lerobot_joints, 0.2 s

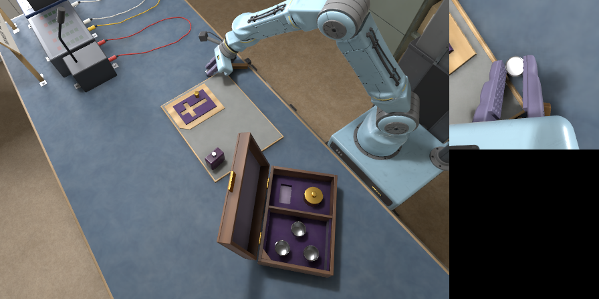R joints 50 32 -16 99 -92 -40 -87, 431 -509 27, 65 -29 -70, -42 -91 -1, 21. Torso joints 348. Camera 760 185 890, -20 -41 -89, -83 56 -7
{"j1.pos": 50.1, "j2.pos": 32.4, "j3.pos": -16.1, "j4.pos": 99.2, "j5.pos": -92.2, "j6.pos": -40.0, "j7.pos": -87.4, "grip.pos": 29, "t1.pos": 347.5}

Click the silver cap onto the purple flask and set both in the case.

{"j1.pos": 48.4, "j2.pos": 30.2, "j3.pos": -17.1, "j4.pos": 99.2, "j5.pos": -95.3, "j6.pos": -40.6, "j7.pos": -83.4, "grip.pos": 16, "t1.pos": 347.6}
